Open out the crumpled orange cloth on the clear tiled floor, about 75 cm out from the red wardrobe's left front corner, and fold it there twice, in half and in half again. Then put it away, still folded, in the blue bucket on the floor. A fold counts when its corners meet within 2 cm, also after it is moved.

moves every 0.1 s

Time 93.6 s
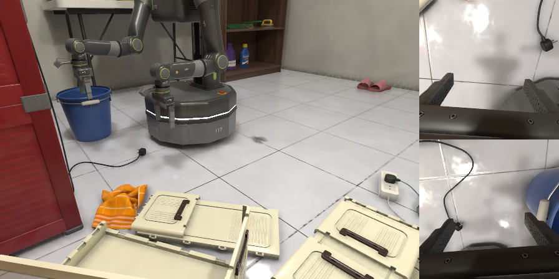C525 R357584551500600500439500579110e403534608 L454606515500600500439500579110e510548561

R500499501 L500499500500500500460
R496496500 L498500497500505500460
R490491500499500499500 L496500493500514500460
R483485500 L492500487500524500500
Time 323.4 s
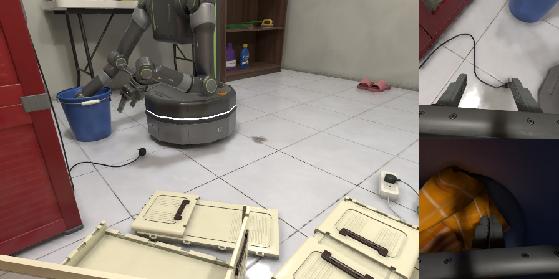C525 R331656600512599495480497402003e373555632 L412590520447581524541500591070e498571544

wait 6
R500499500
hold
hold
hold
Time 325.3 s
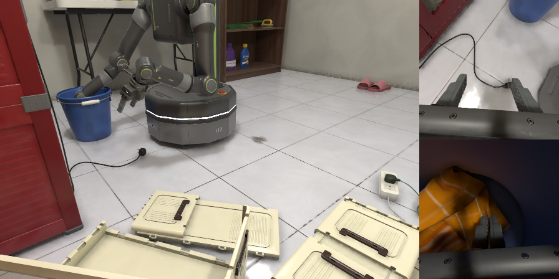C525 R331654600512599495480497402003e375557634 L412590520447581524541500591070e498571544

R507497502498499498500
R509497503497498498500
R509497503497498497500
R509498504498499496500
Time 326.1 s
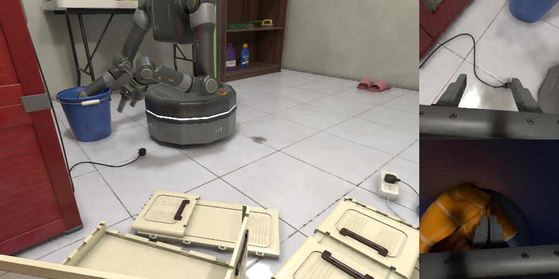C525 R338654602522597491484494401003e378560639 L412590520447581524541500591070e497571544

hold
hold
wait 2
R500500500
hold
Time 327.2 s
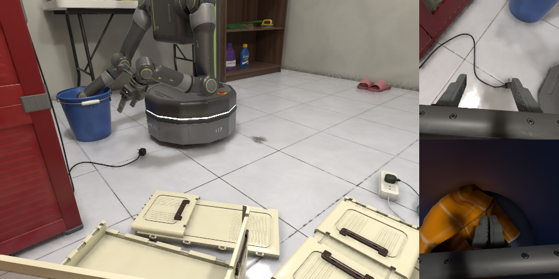C525 R339655603526596492485496401003e376558637 L412590520447581524541500591070e497571544

R501499501500500499500
R501499501
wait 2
R501499500500500500527
hold
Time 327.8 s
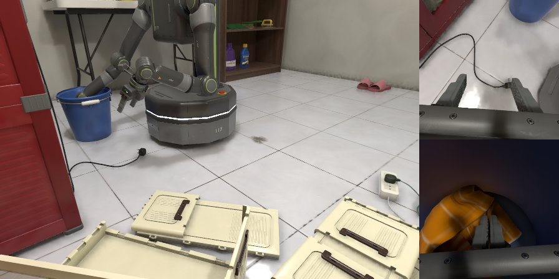C525 R339654604527596492485496401003e375558637 L412590520447581524541500591070e497571544

hold
hold
hold
hold
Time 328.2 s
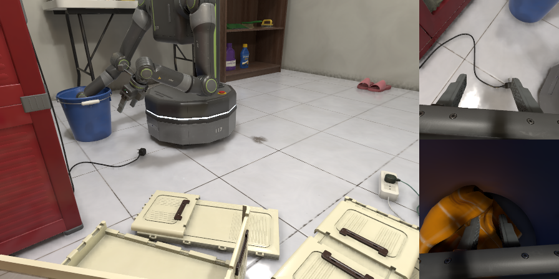C525 R339654604527596492485496401030e375558637 L412590520447581524541500591070e497571544

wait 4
R499498501
R498493500501501501500
R496487500501502503500
R496485500501502504500
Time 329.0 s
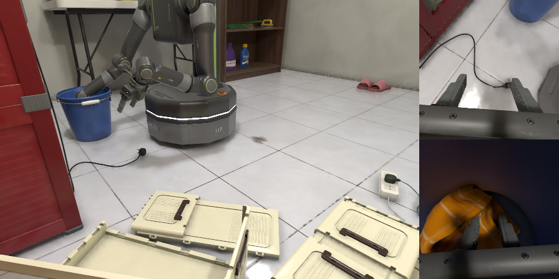C525 R338652604525597492484496401030e378560640 L412590520447581524541500591070e498571544

R495484501501503504500
R494481502504509505500
R492479504507514507500
R490478503508518509500
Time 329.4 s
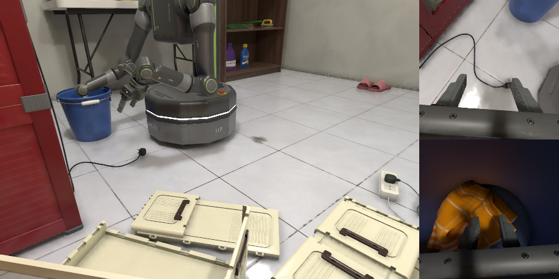C525 R335644605516599496472501404030e383564645 L412590520447581524541500591070e497571544

R489477504508519509500
R489477506509519509500
R488478507509520509500
R487480507509519510500
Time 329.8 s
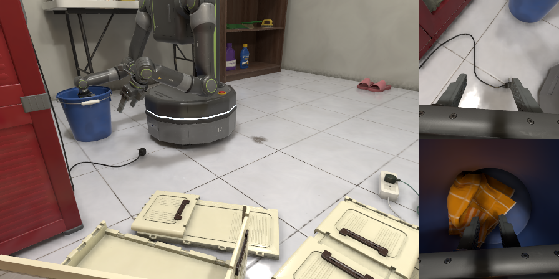C525 R330634607502600506444506417030e387565646 L412590520447581524541500591070e498571544

R487482508510518511500
R487483509510518511500
R487483510509518511500
R488485509508516510500
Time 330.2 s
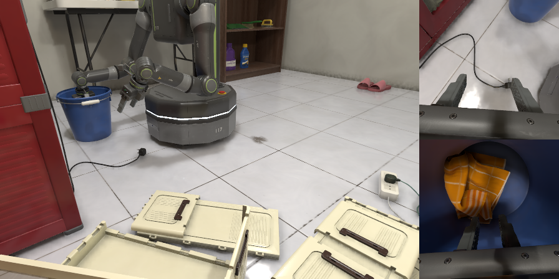C525 R324626611490597522422506437030e387565644 L412590520447581524541500591070e497571544

R490488507507513508500
R494494504505508504500
R499498502
R501499500500500500500
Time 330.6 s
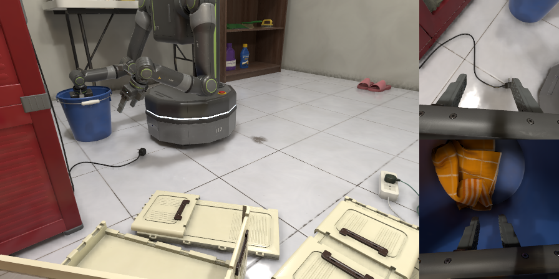C525 R321623613486594530415504448030e386565642 L412590520447581524541500591070e497571544

hold
R500501499498500500477
R503508494493501497500
R506515488486502494500
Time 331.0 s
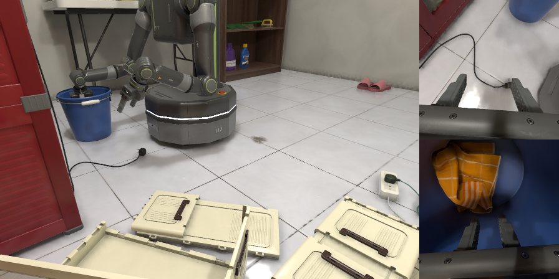C525 R322624612487595528415503448030e386565643 L412590520447581524541500591070e497571544

R508520484481503493500
R510523482478504492500
R511525481479504491500
R510524481482504492500
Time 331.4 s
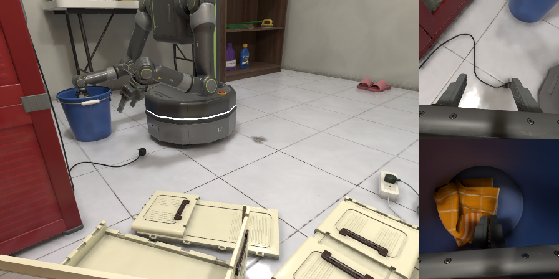C525 R326634605499600500412499452003e384564647 L412590520447581524541500591070e497571544

R510523480484504494500
R510523481487504494500
R509522482489503494500
R507521484491502496500
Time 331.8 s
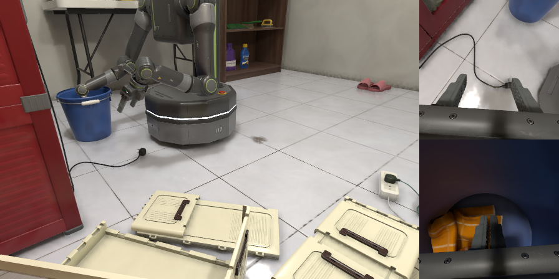C525 R330645597509597478409499458003e381563644 L412590520447581524541500591070e497571544

R505519489495502498500
R503517492498501499500
R502515495
R501512497
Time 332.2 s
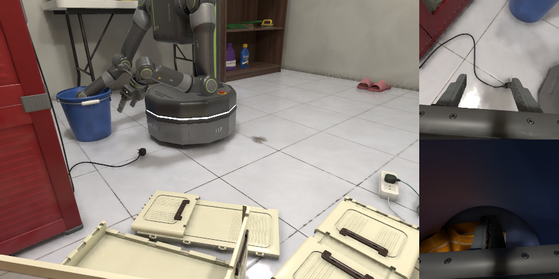C525 R332654592512595471408499460003e376559637 L412590520447581524541500591070e497571544

R500508500
R499505502501500501500
R497502504502500502500
R496499504503500502500
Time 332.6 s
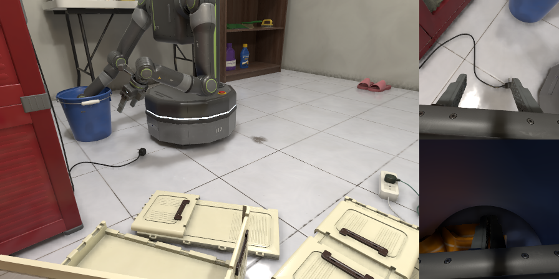C525 R331657592510596472408498460003e373555633 L412590520447581524541500591070e498571544

R495500506503500501500
R495499505503500501500
R496497504503500501500
R499494502502500501500
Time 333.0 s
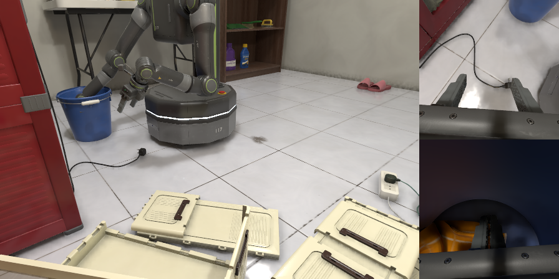C525 R329657594509597476408499460003e371554632 L412590520447581524541500591070e498571544

R500490500
R501488501501500500500
R499482504503499501500
R498476509505498503500
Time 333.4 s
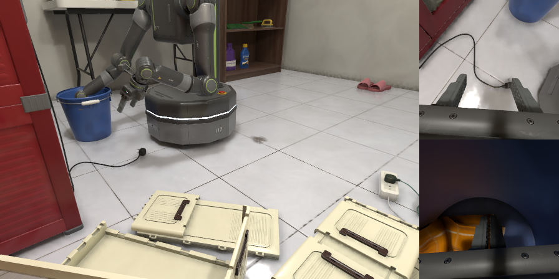C525 R329653594508597479409499459003e377559638 L412590520447581524541500591070e498571544

R497472513507498503500
R495471515509497504500
R492470516513496506500
R490469516518495507500
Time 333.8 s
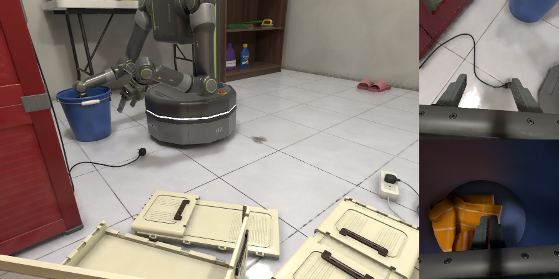C525 R327641600503600491410499456003e383563644 L412590520447581524541500591070e498571544

R489469516520495508500
R488469516520495508500
R490473514518496507500
R492478511514497506500
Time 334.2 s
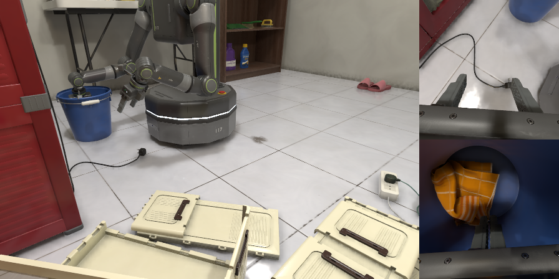C525 R322628607491598520414502449003e384563640 L412590520447581524541500591070e498571544

R496488506508498504500
R499496502
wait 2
R500499500500500500540
R500499500500500500540
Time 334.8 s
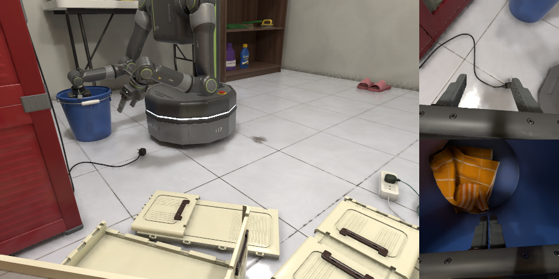C525 R321623609486595529415503448003e385564639 L412590520447581524541500591070e497571544

R500499500500500500540
R500500500500500500540
R500500500500500500531
R500499500
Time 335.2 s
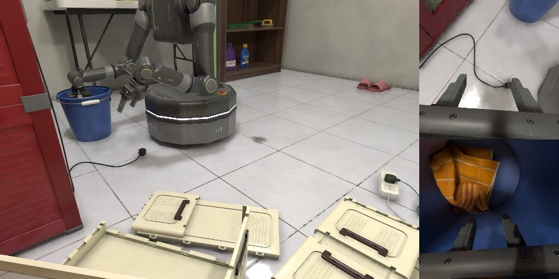C525 R320623609486595529415504448048e384563639 L412590520447581524541500591070e497571544

hold
hold
hold
hold
R503489501499499502520
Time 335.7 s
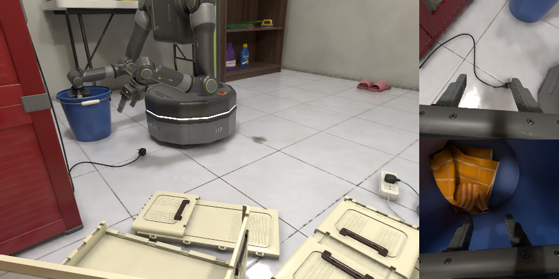C525 R320623609486595529415503448050e384563639 L412590520447581524541500591070e497571544

R505477503499499505500
R507468504499498507500
R508462504499498507500
R509458504499498507500
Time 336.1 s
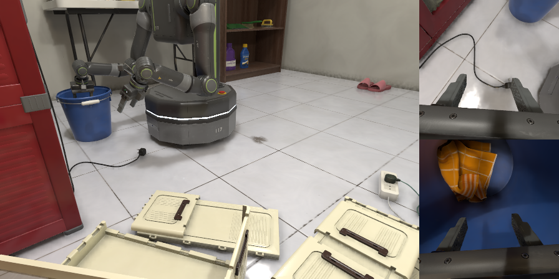C525 R324608611475593527417493445070e391567643 L412590520447581524541500591070e498571544

R509457504499498507500
R508455503499498506500
R508453503499499505500
R508453502499499505500
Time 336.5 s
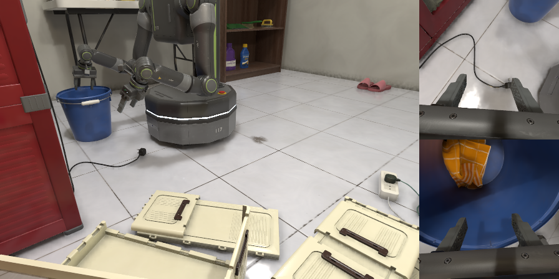C525 R327588612466591524419485443070e394568644 L412590520447581524541500591070e498571544

R506463502499499504500
R503481501500499502500
hold
R500499500
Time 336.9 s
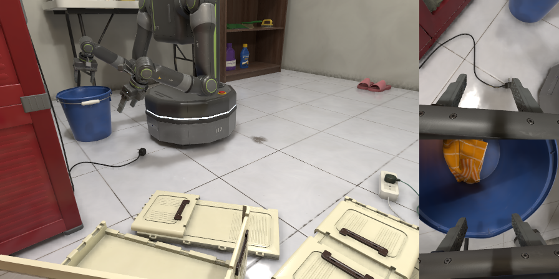C525 R328581613463590523420482442070e394568643 L412590520447581524541500591070e497571544

hold
hold
R500500500
hold
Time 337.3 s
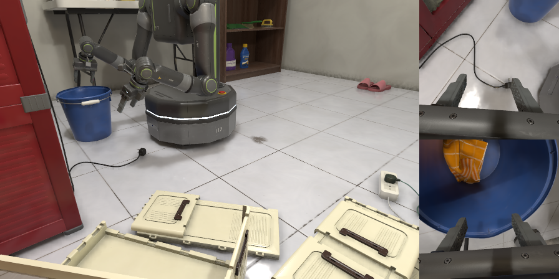C525 R328581612463590523420482442070e394568643 L412590520447581524541500591070e497571544

hold
hold
hold
hold
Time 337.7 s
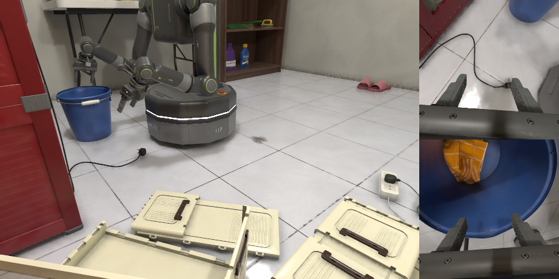C525 R328581612463590523420482442070e394568643 L412590520447581524541500591070e497571544

done
